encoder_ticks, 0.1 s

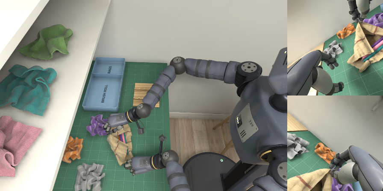R joints 76 27 -96 84 15 -45 81, 708 -61 900, 42 9 -90, 88 19 43, 0, tips 15 41 123, 24 53 125, 6 51 124, -10 42 57, -22 41 52. L joints 70 36 -97 110 14 -73 97, 569 94 853, 27 -6 -96, -96 -9 -26, 43, tips 15 -18 125, 24 -76 125, 6 -76 125, -10 -40 66, -22 -39 60. Torso joints 678. Base. Camera 513 447 1840, 3 -63 -78, -100 -4 0
2915,2360,961,3003,2217,1532,2970,0,15,41,123,24,53,125,6,51,124,-10,42,57,-22,41,52,2841,2459,949,3300,2208,1216,3156,43,15,-18,125,24,-76,125,6,-76,125,-10,-40,66,-22,-39,60,678,0,0,2048

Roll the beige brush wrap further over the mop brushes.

2897,2335,972,2952,2178,1557,2980,0,15,44,122,23,51,124,6,51,123,-11,42,58,-21,41,52,2841,2459,949,3301,2208,1216,3156,43,15,-18,125,24,-76,125,6,-76,125,-10,-40,66,-21,-39,60,678,0,0,2048
